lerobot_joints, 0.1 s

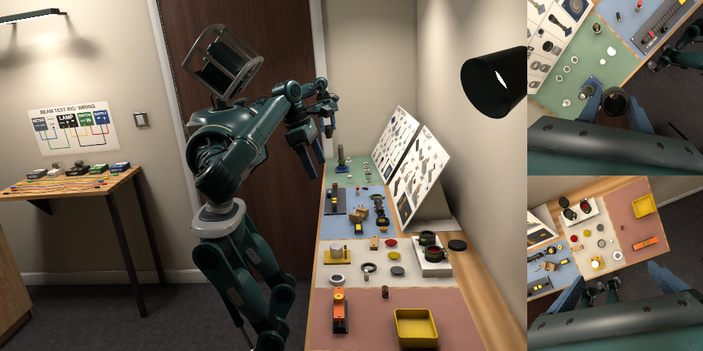R joints 101 74 -64 127 -79 110 -118, 355 -308 362, 28 -4 -96, -14 -99 0, 110. L joints 138 96 -122 90 -85 101 117, 354 554 245, 9 -15 -98, -86 -50 0, 45. Torso joints 436. Base. Camera 440 -1331 723, -21 92 -34, 98 17 -14
{"right_j1.pos": 101.4, "right_j2.pos": 73.5, "right_j3.pos": -64.0, "right_j4.pos": 126.9, "right_j5.pos": -79.3, "right_j6.pos": 109.8, "right_j7.pos": -117.9, "right_grip.pos": 100, "left_j1.pos": 137.6, "left_j2.pos": 95.6, "left_j3.pos": -122.4, "left_j4.pos": 89.6, "left_j5.pos": -84.9, "left_j6.pos": 100.6, "left_j7.pos": 116.9, "left_grip.pos": 41, "t1.pos": 435.6, "forward.pos": 0.0, "left.pos": 0.0, "turn_left.pos": 0.0}

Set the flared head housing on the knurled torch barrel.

{"right_j1.pos": 101.4, "right_j2.pos": 73.5, "right_j3.pos": -64.0, "right_j4.pos": 126.9, "right_j5.pos": -79.4, "right_j6.pos": 109.7, "right_j7.pos": -117.9, "right_grip.pos": 100, "left_j1.pos": 137.3, "left_j2.pos": 94.4, "left_j3.pos": -122.3, "left_j4.pos": 88.0, "left_j5.pos": -84.7, "left_j6.pos": 100.1, "left_j7.pos": 119.2, "left_grip.pos": 34, "t1.pos": 435.6, "forward.pos": -0.1, "left.pos": 0.1, "turn_left.pos": 0.0}
